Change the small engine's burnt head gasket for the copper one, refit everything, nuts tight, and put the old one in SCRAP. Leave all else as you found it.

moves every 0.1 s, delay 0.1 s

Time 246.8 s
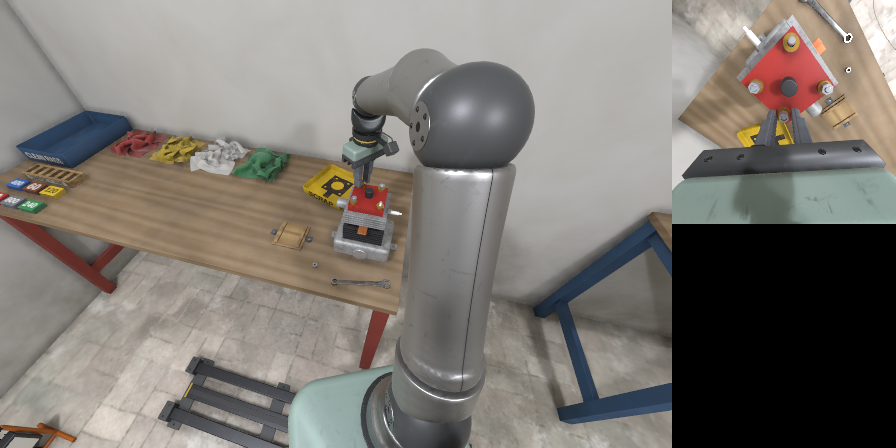C549 R514615390500600500428500431021e526528305 E490548

R500500500500445500500
R500500500500445500500
R500500500500445500500
R500500500500445500500
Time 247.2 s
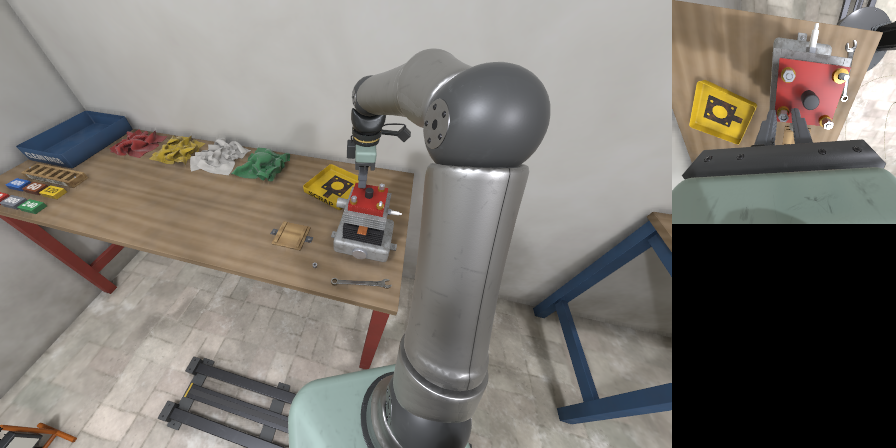C549 R514615390500600500505500400021e530528306 E490548

R500500500500445500500
R500500500500446500500
R500500500500453500500
R500500500501463500479
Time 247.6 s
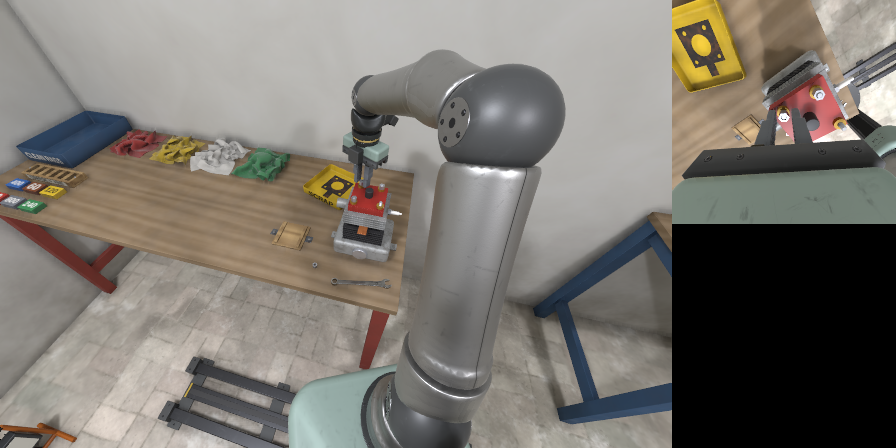C549 R514615390500600500583500444021e535529307 E490548

R500500500500479501500
hold
hold
R500500500501503500500
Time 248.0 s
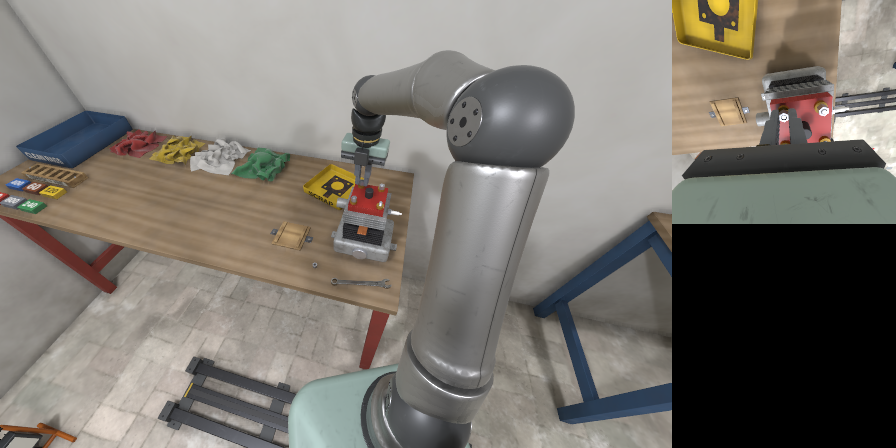C549 R514615390500600500595500468012e536529307 E490548

R500500500500515500500
R500500500500530500500
R500500500500543500500
R500500500500552500500
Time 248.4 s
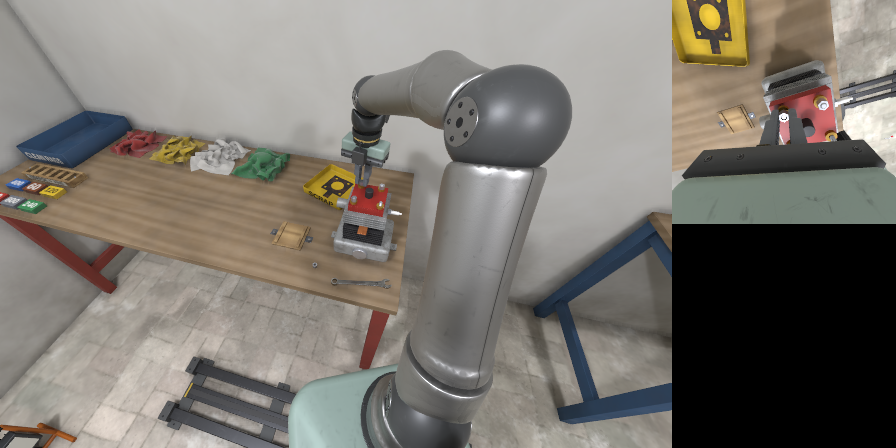C549 R514615390499600500585500447012e535529307 E490548

R500500500500555500500
R500500500499555500500
R500500500499555500500
R500500500500555500500
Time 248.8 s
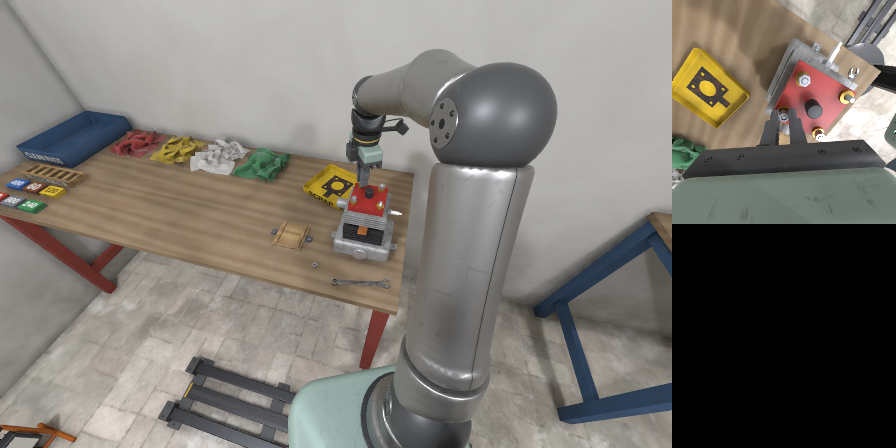C549 R514615390499600500508500400012e530528306 E490548

R500500500500555500500
R500500500499555500500
R500500500499555500500
R500500499500555500500
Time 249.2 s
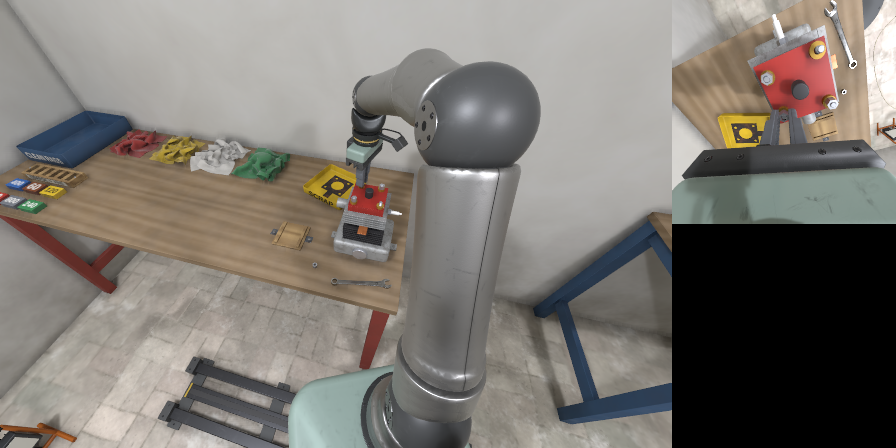C549 R514615390499600500438500421012e527528305 E490548

R500500499500555500500
R500500499499555500500
R500500499499555500500
R500500499499555500500
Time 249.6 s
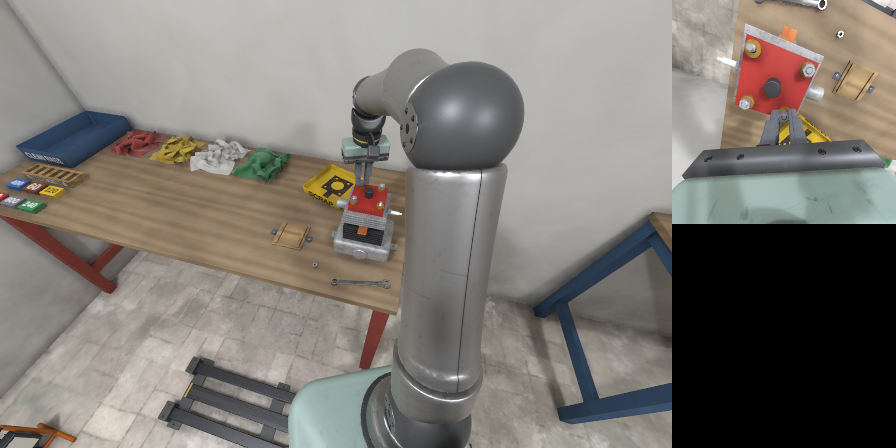C549 R514615390500600500400500494012e523528305 E490548

R500500499500555500500
R500500499500555500500
R500500499499555500500
R500500499499555500500
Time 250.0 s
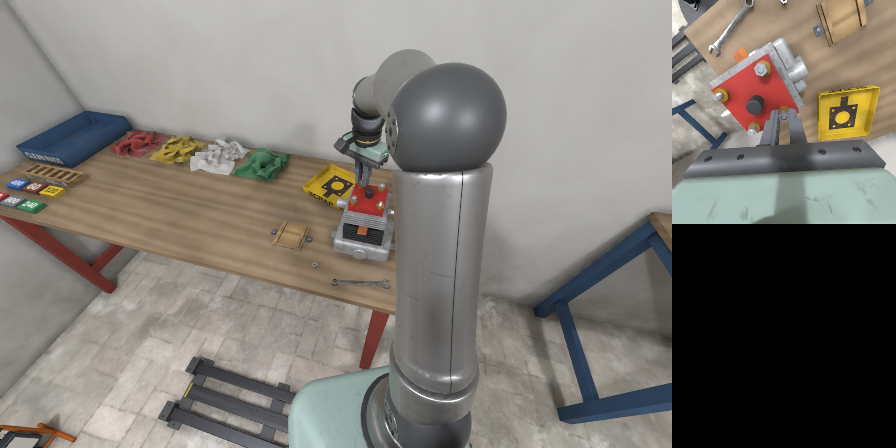C549 R514615390500600501430500571012e519528304 E490548

R500500500500555500500
R500500500500555500500
R500500500500555500500
R500500500500554500500
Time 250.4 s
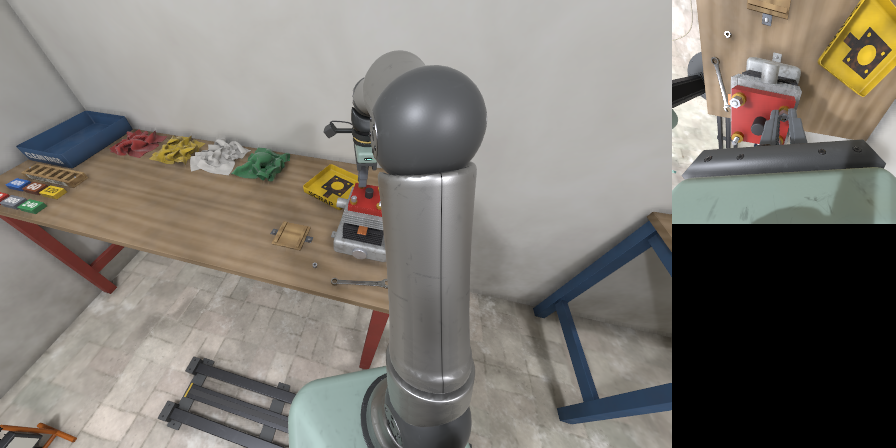C549 R514615390500600500508500600012e516528304 E490548

R500500500500547500500
R500500500500537500510
R500500500500521500509
hold
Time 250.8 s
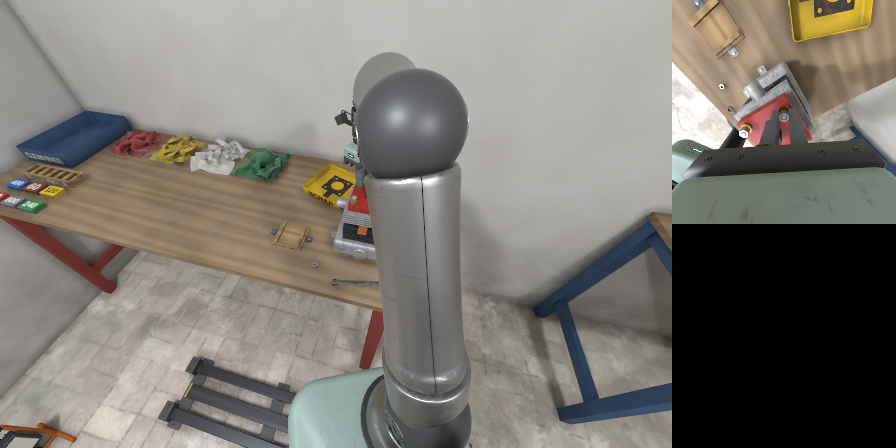C549 R514615390500600500574500568022e512529304 E490548

hold
R500500500500500500500
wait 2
R500500500500484500500
R500500500500468500500
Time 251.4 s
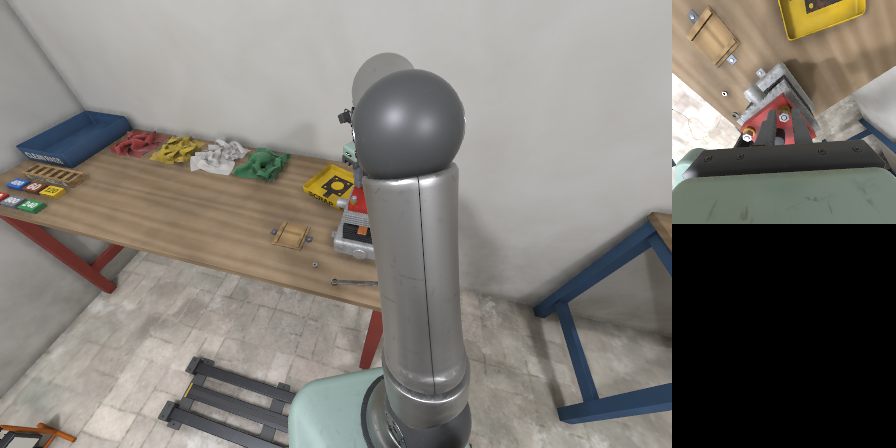C549 R514615390500600500575500566021e512529304 E490548

R500500500500457500500
R500500500500449500500
R500500500500445500500
R500500500500445500500
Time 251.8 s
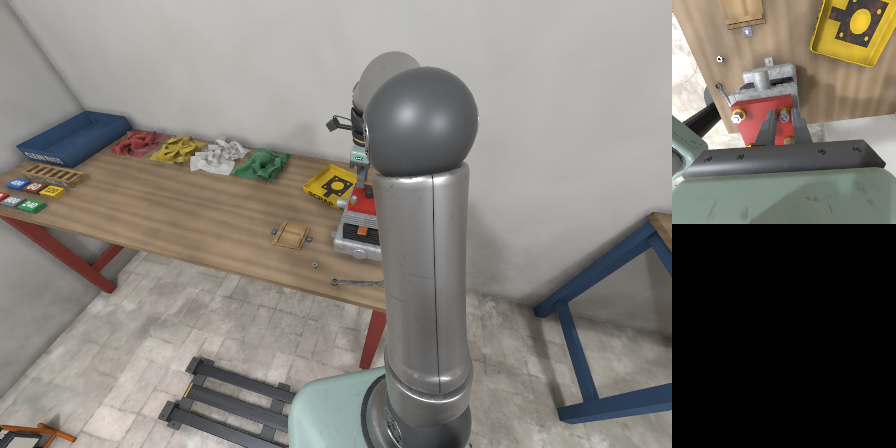C549 R514615390500600500522500598021e515528304 E490548

R500500500500445500500
R500500500500445500500
R500500500500445500500
R500500500500445500500
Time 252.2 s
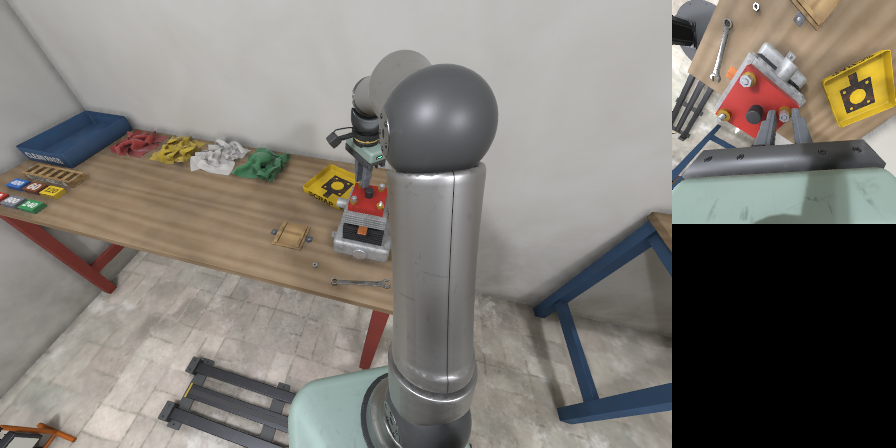C549 R514615390500600500441500581021e519528305 E490548

R500500500500444500500
R500500500500444500500
R500500500500445500500
R500500500500445500500
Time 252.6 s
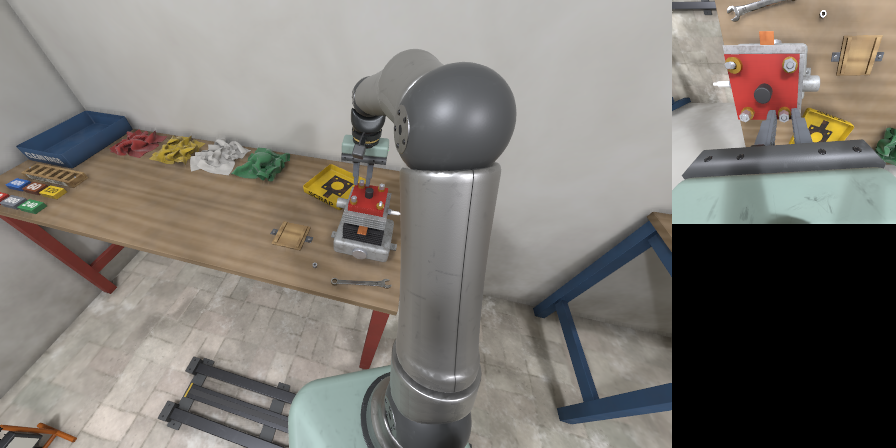C549 R514615390500600500400500497021e523528305 E490548

R500500500500445500500
R500500500500445500500
R500500500500445500500
R500500500500445500500
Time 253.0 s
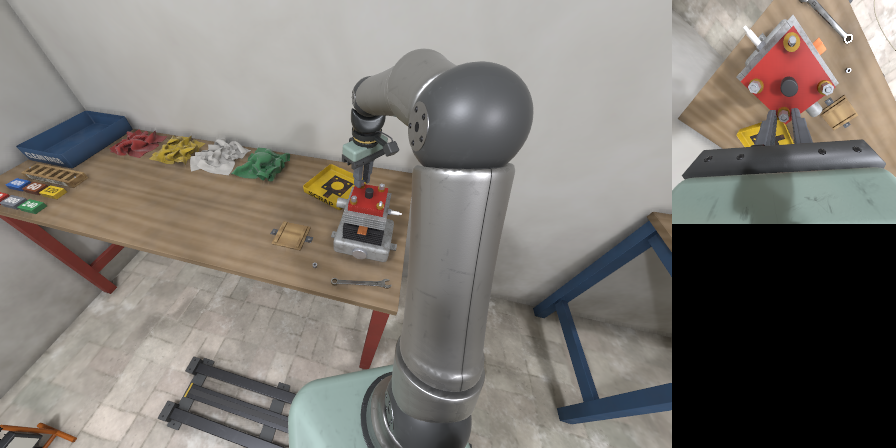C549 R514615390500600500436500423021e527528306 E490548

R500500500500445500500
R500500500500445500500
R500500500500445500500
R500500500500445500500
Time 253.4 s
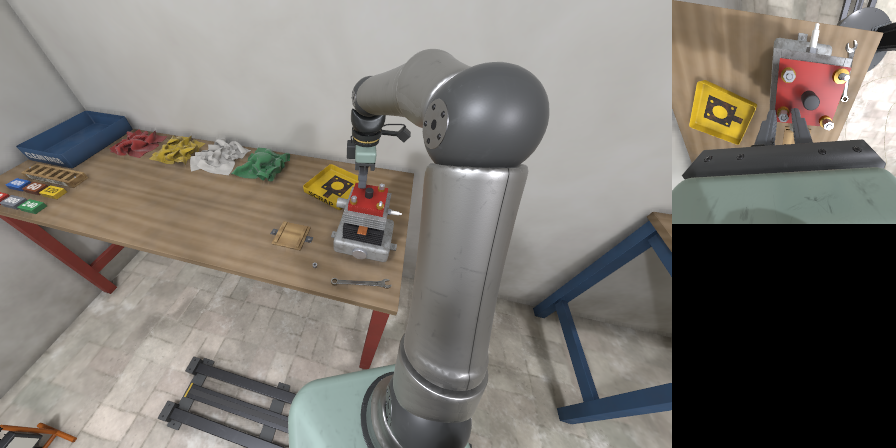C549 R514615390500600500505500400021e530528306 E490548

R500500500500445500500
R500500500500446500500
R500500500500453500500
R500500500500463500479
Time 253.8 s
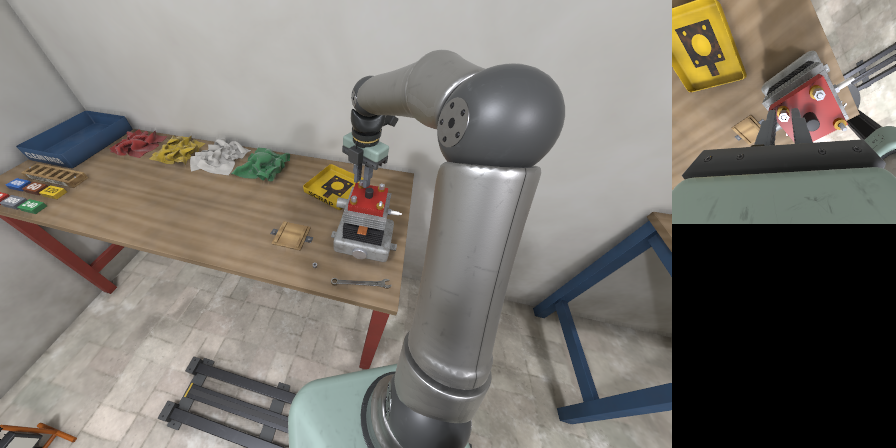C549 R514615390500600500578500438021e534529307 E490548

R500500500500479500500
hold
hold
R500500500500503500500
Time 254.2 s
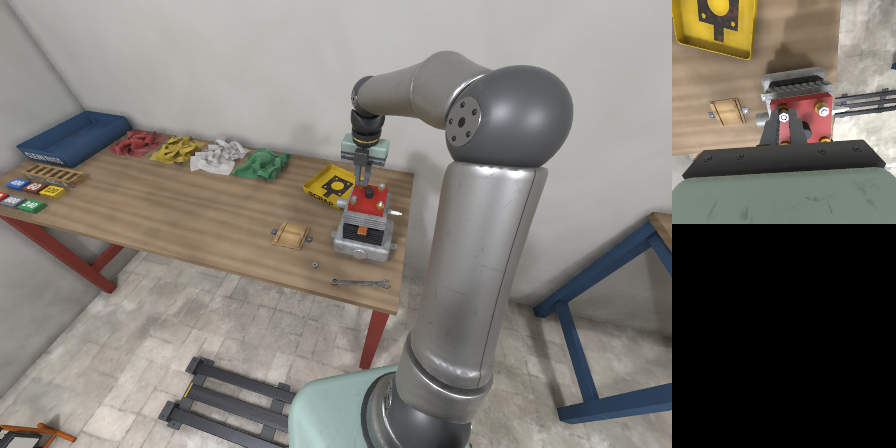C549 R514615390500600500595500469012e536529307 E490548

R500500500500515500500
R500500500500530500500
R500500500500543500500
R500500500500552500500
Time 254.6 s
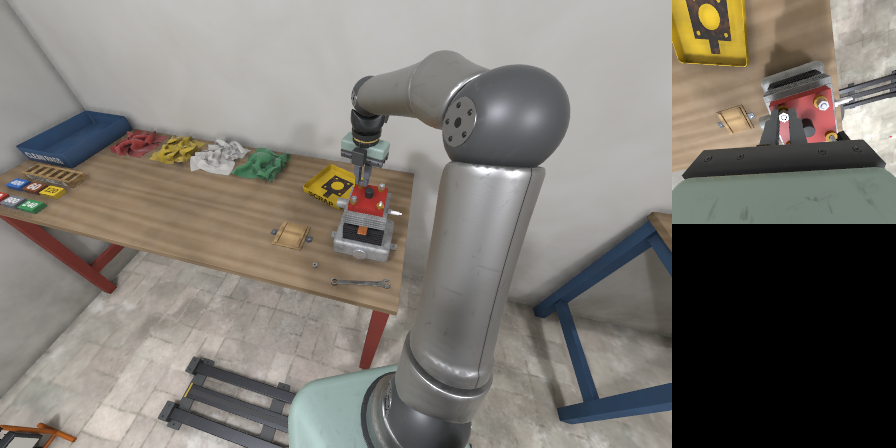C549 R514615390500600500580500440012e533529307 E490548

R500500500500555500500
R500500500500555500500
R500500500500555500500
R500501500500555500500
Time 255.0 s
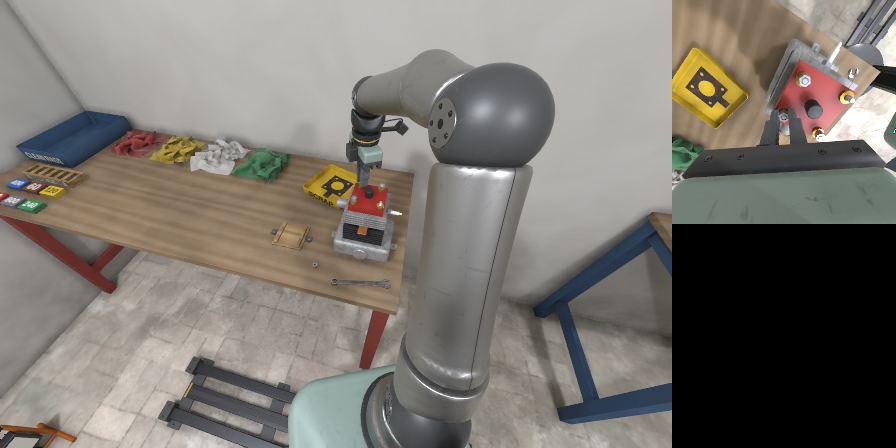C549 R514615390500600500508500400012e529528306 E490548

R500501500500555500500
R500501500500555500500
R500501499500555500500
R500501499499555500500
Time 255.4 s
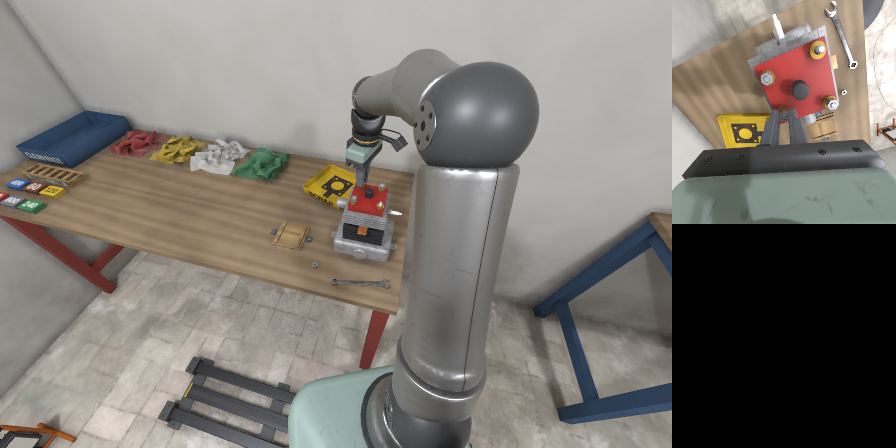C549 R514615390500600500431500428012e526528305 E490548

R500501499499555500500
R500501499500555500500
R500501499500555500500
R500501499499555500500
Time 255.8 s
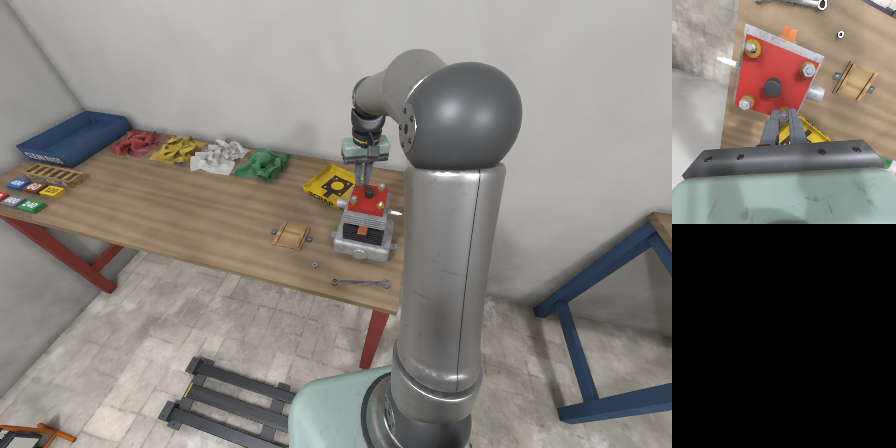C549 R514615390500600501400500505012e522528305 E490548

R500501499499555500500
R500501499500555500500
R500501499500555500500
R500501499499555500500
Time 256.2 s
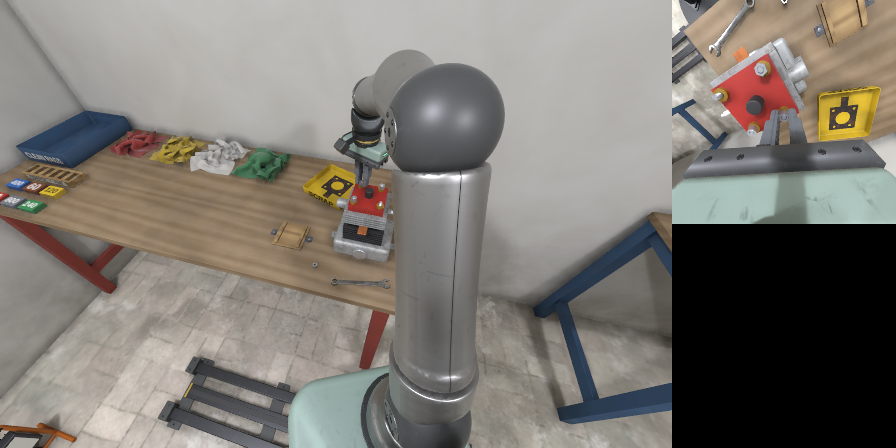C549 R514616390500600500438500578012e518528304 E490548

R500501499499555500500
R500501500500555500500
R500501500500555500500
R500501500500554500500
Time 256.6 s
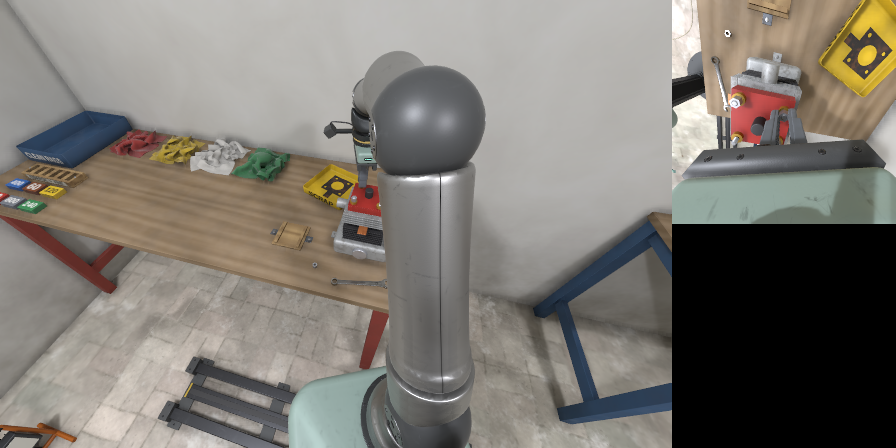C549 R514616390500600500518500598012e514529305 E490548

R500501500500547500500
R500501500500537500510
R500501500500521500509
R500500500500507500500
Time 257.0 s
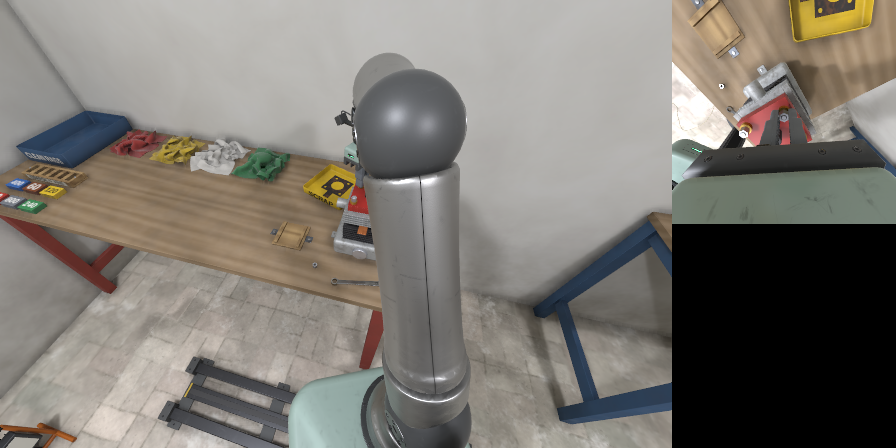C549 R514616390500600500573500568022e511529304 E490548

hold
hold
hold
R500500500500485500500
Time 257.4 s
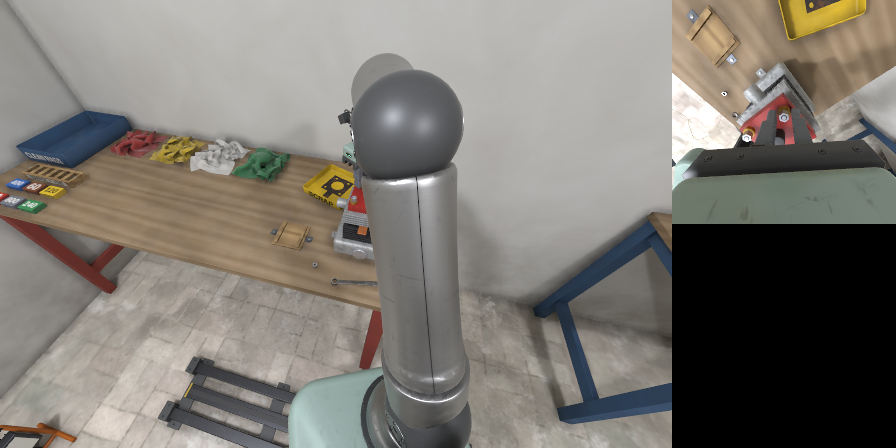C549 R514616390500600500575500566021e511529304 E490548

R500500500500469500500
R500500500500458500500
R499500500500451500500
R500500500500448500500
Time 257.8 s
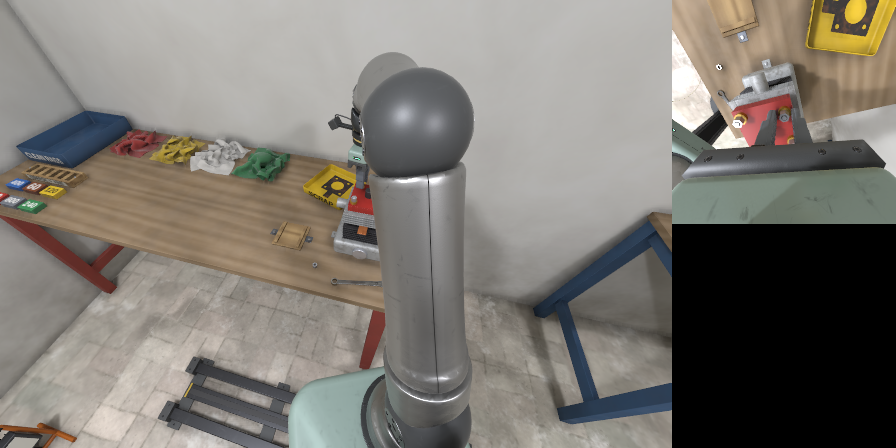C549 R514616390500600500524500597021e514528304 E490548

R500500500500447500500
R500500500500448500500
R500500500500448500500
R500500500500447500500
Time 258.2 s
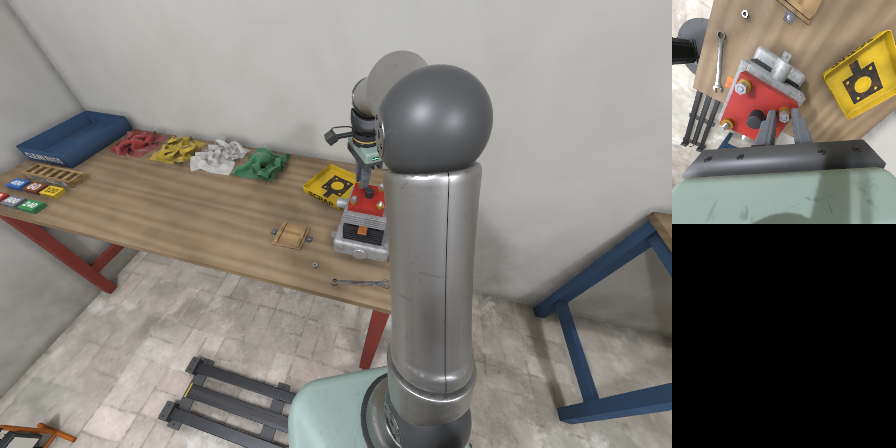C549 R514616390500600500446500584021e518528305 E490548

R500500500500447500500
R500500500500448500500
R500500500500448500500
R500500500500447500500
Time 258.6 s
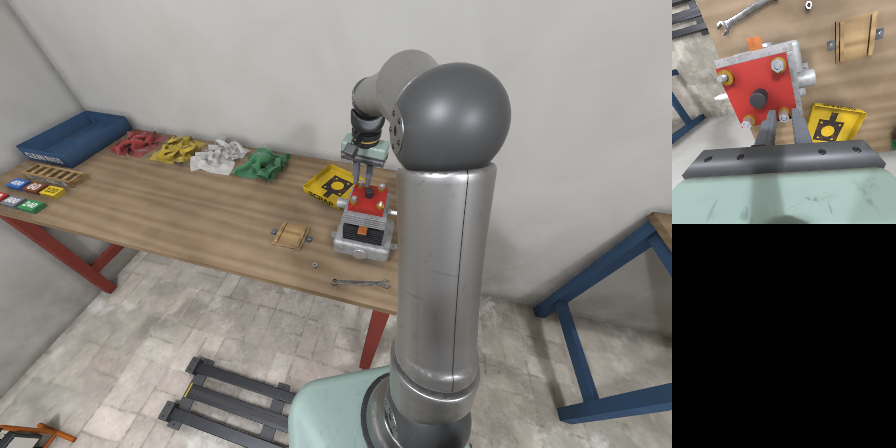C549 R514616390500600500402500519021e522528305 E490548

R500500500500447500500
R500500500500447500500
R500500500500448500500
R500500500500448500500
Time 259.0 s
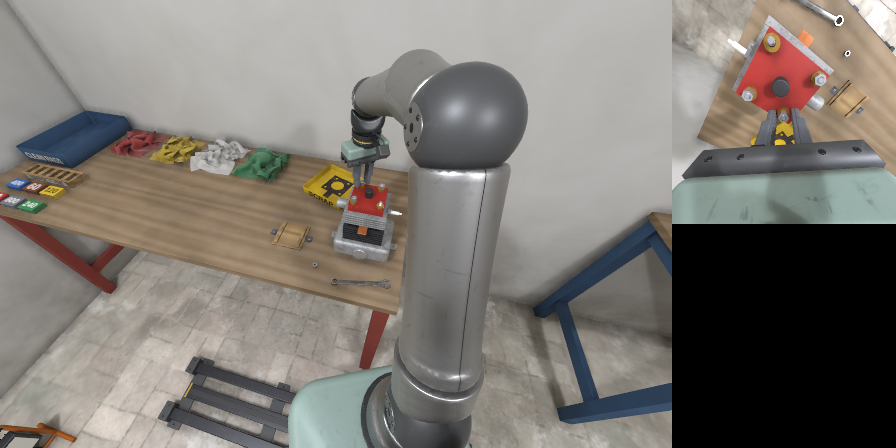C549 R514616390500600500419500441021e525528305 E490548

R500500500500447500500
R500500500500447500500
R500500500500449500500
R500500500500455500500
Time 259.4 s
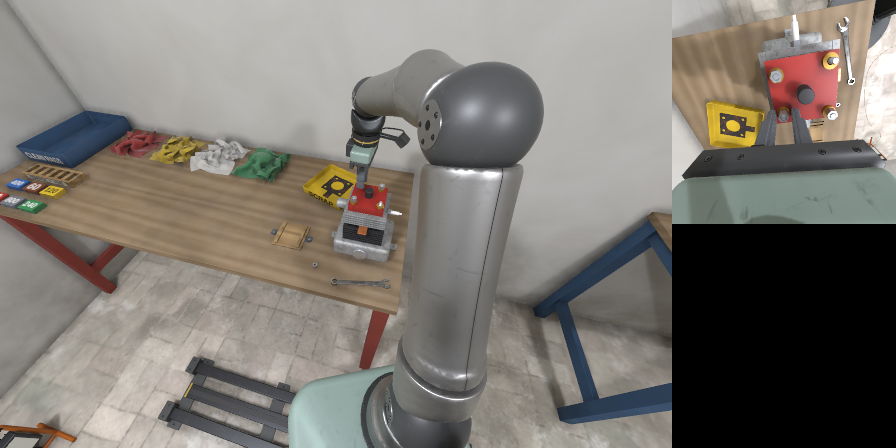C549 R514616390500600500487500401021e529528306 E490548

R500500500500465500479
R500500500500481500500
R500500500500494500500
hold
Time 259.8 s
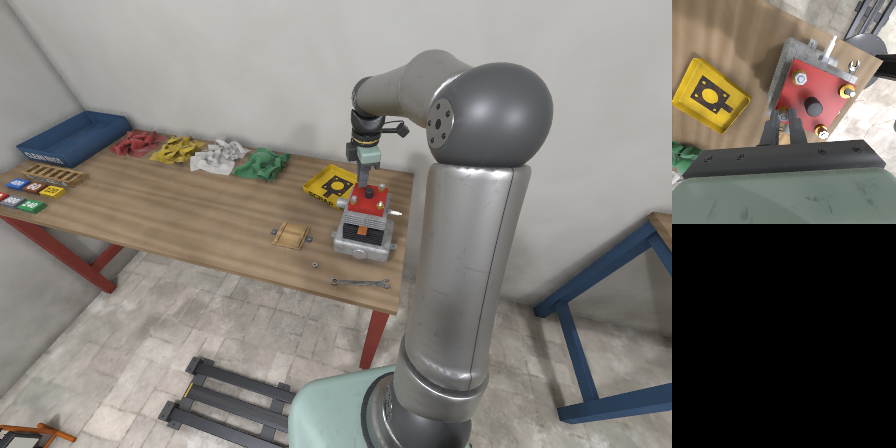C549 R514616390500600500520500402013e530528306 E490548

R500500500500502499500
R500500500500514499500
R500500500500529500500
R500500500500541500500
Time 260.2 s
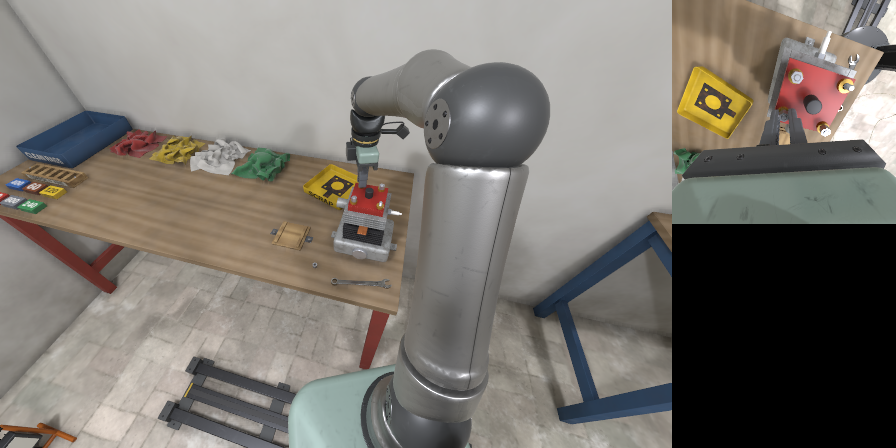C549 R514616390501600500498500400012e529528306 E490548

R500500500500549500500
R500500500500551500500
R500500500500551500500
R500500500500552500500
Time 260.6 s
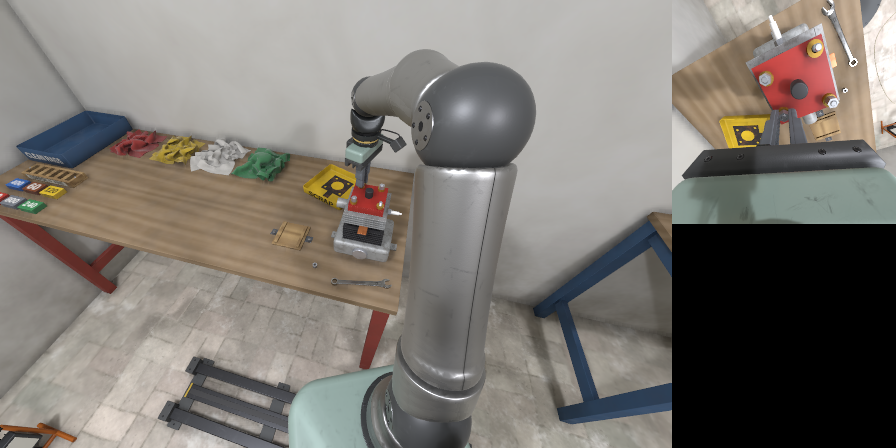C549 R514616390500600500429500430012e526528306 E490548

R500501499500552500500
R500501499501552500500
R500501499500552500500
R500501499500552500500
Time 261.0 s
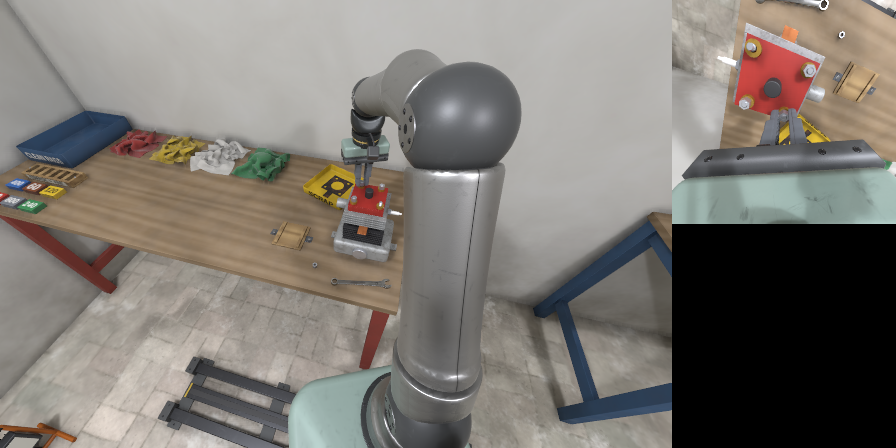C549 R514616391500600500400500503012e522528305 E490548

R500501499500552500500
R500501499500552500500
R499501499500552500500
R499501499500552500500
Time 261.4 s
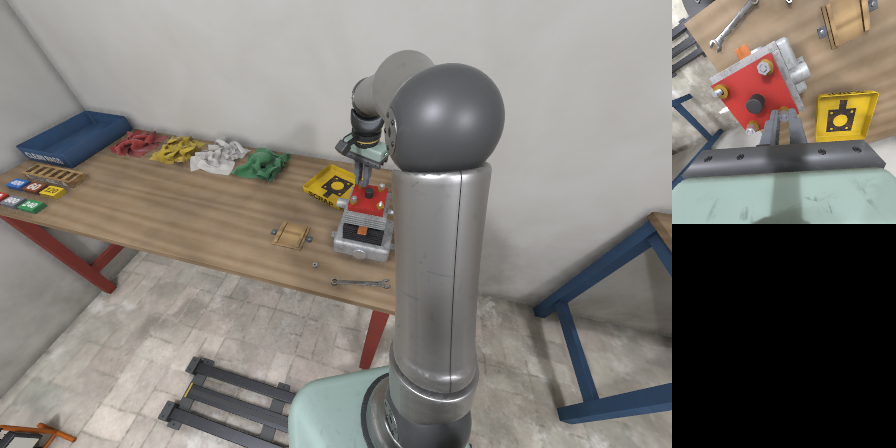C549 R514616390500600500426500567012e520528305 E490548

R499501500500552500500
R499501500500552500500
R499501500500551501500
R499501500500551501500
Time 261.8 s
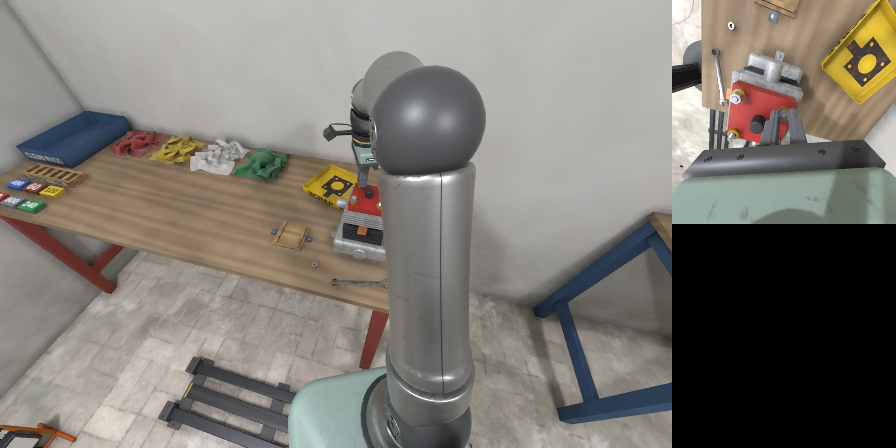C549 R514616390500600500506500600012e515528305 E490548

R499501500500551500500
R499501500500544500500
R500501500500535500511
R500500500500521500500
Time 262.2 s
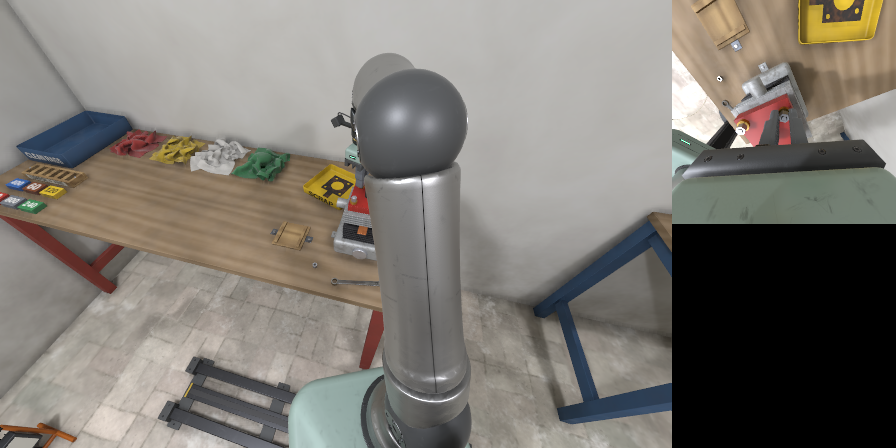C549 R514616390500600500567500575024e512529305 E490548

R500500500
hold
hold
hold
R500493500
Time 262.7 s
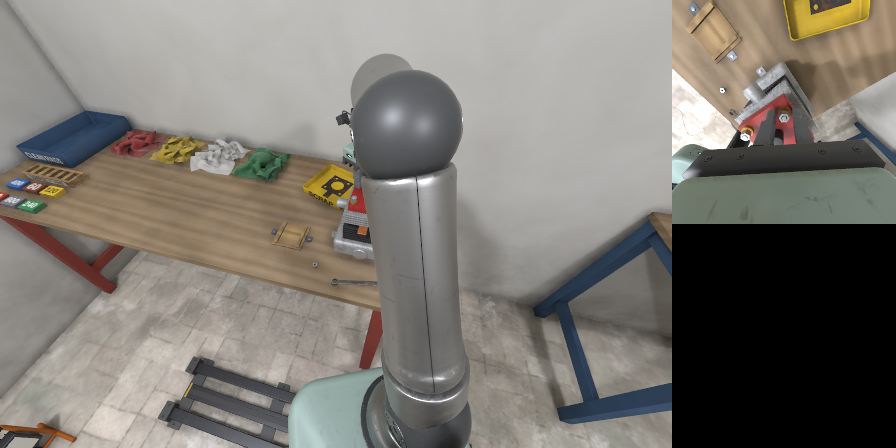C549 R514616390500600500571500570024e511529305 E490548

R500486500500499500503
R498480498500494500500
R495478495500485500500
R489487488500471500500
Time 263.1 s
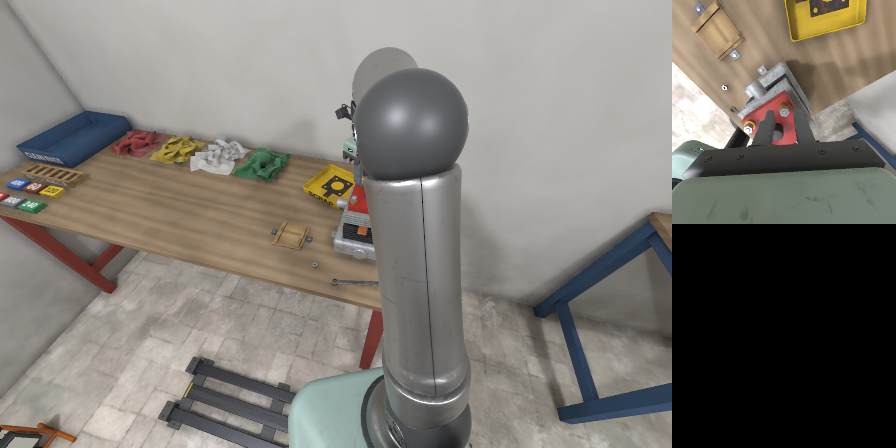C549 R513609390500600500566500575027e513527301 E490548

R482500482500460500500
R478506478500454500500
R477507477500452500500
R477507476499451500500
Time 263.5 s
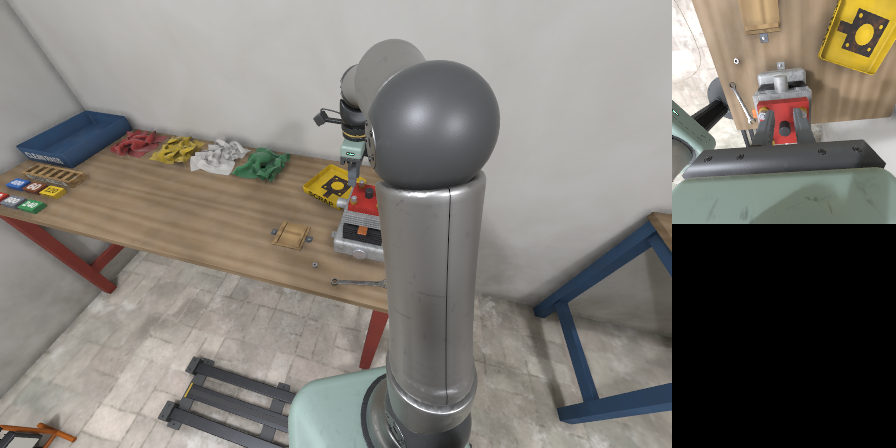C549 R506608383500600500518500598027e515525296 E490548

R476507476499451500500
R477507476500452500500
R477508477500452500500
R479510479499451500500
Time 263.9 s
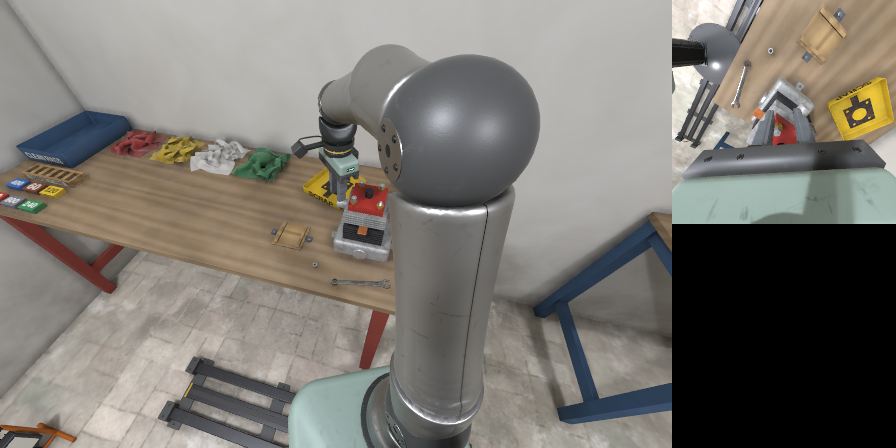C549 R496612372500600500446500584027e516522289 E490548

R481511481499451500500
R483514483500452500500
R484517484500452500500
R485525484499454500500
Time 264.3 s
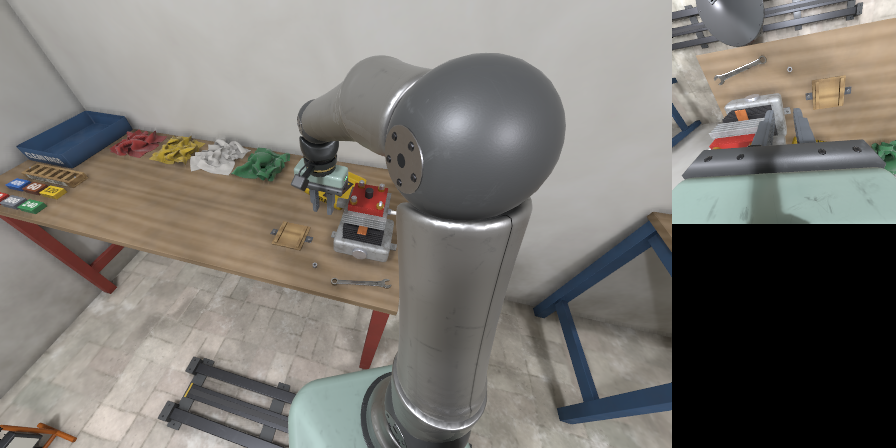C549 R487617363501600500403500524027e517521286 E490548

R485535485499456500500
R488547489500458501500
R493556493500460501500
R497559496500462500500
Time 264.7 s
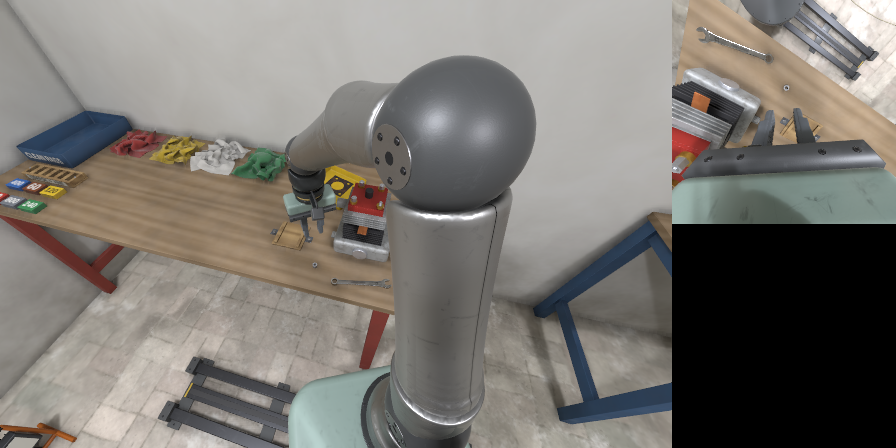C549 R481632357500600500410500457027e514523291 E490548

R499556499500465500500
R500546500500471500500
R501535500500479500500
R500525499500489500500
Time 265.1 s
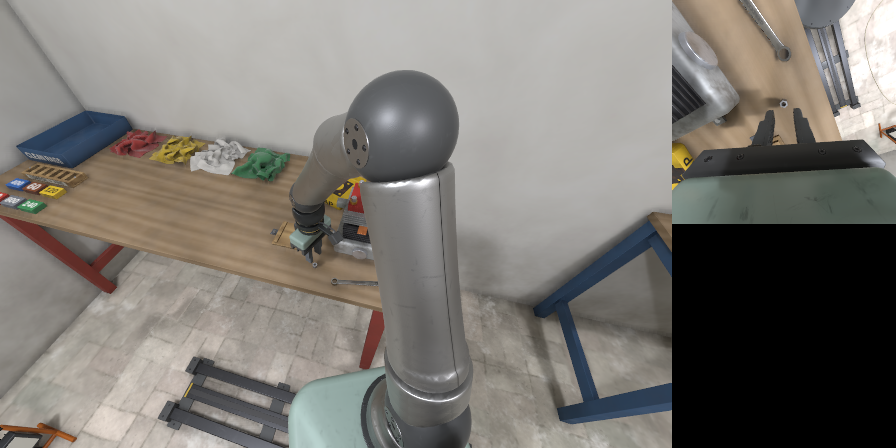C549 R480657356500600500444500417027e510530305 E490548

R500517500501496500500
R500512500
R501510500
R501506501
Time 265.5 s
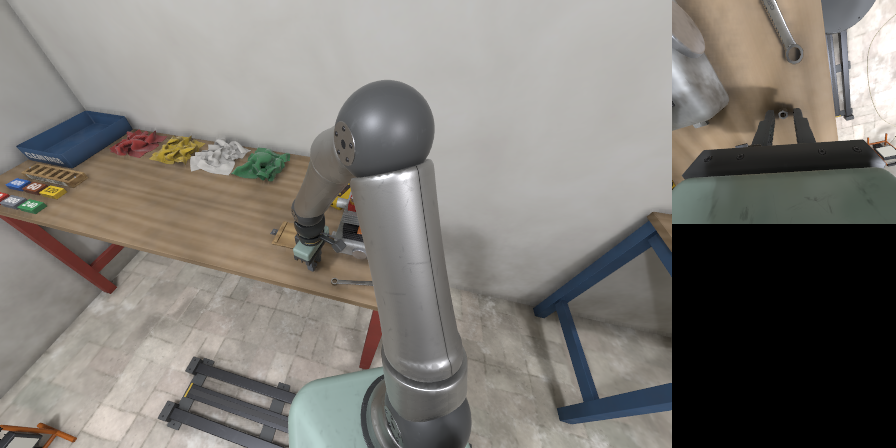C549 R480666356500600500454500411027e508534312 E490548

R500502500
hold
R500500500
R500500500500500500473
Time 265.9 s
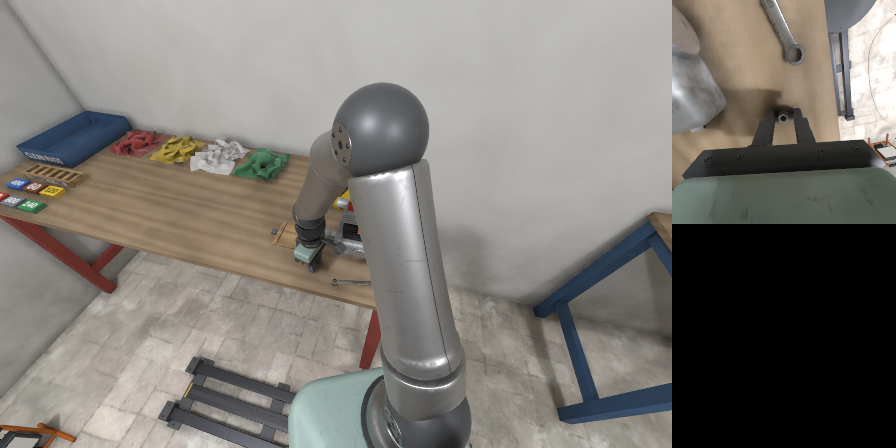C549 R480667356500600500453501412027e507534312 E490548

hold
hold
hold
hold
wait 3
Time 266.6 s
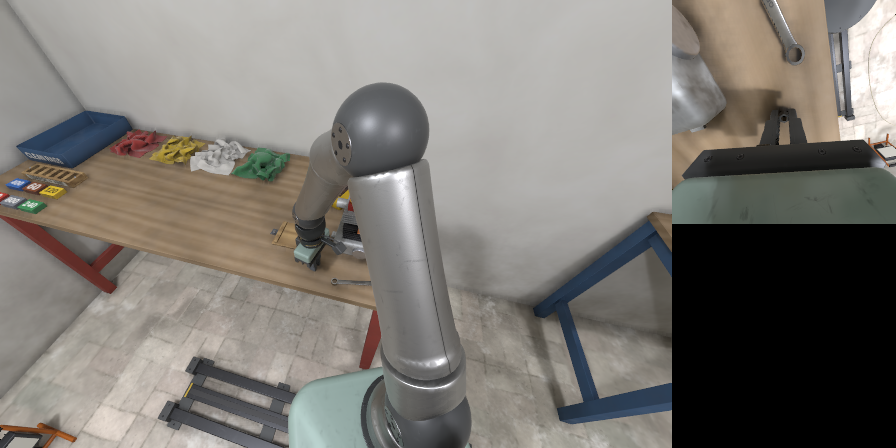C549 R480667356500600500453501412012e507534312 E490548

R500499500
R500494500
R500486501
R500475501500496500500
R500464500499491500500
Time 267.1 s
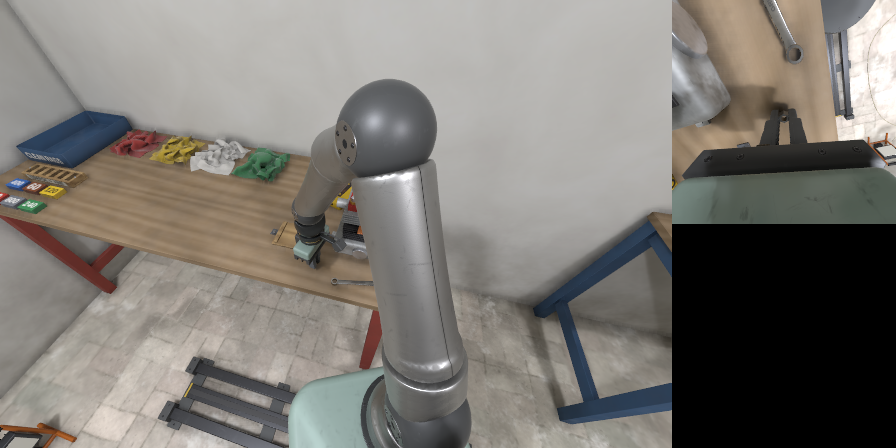C549 R480661356500600500456501410012e510531308 E490548

R500453500499488500500
R501446501500485500500
R505443501500483500500
R510444503500482500500
